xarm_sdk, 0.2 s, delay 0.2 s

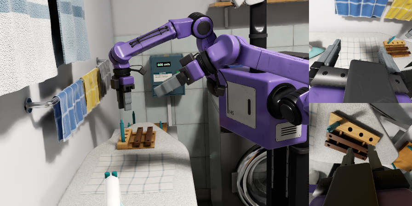R 516 -224 278, 1 0 -100, 26 -97 1, 36. L 500 190 420, 72 -51 -47, -57 -82 0, 94. Base. Camera 852 1120 612, -32 -92 -23, -94 34 -7
right.set_servo_cartesian([516.1, -224.2, 278.4, 179.7, -0.3, 15.2])
right.set_gripper_position(326)
left.set_servo_cartesian([499.6, 190.2, 419.9, 179.9, -62.2, -35.0])
left.set_gripper_position(850)
base.move(0.0, 0.0, 0.0)

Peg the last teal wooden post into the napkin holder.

right.set_servo_cartesian([549.2, -157.4, 273.3, 180.4, -0.3, 20.9])
left.set_servo_cartesian([500.0, 190.6, 419.9, 179.9, -62.2, -35.0])
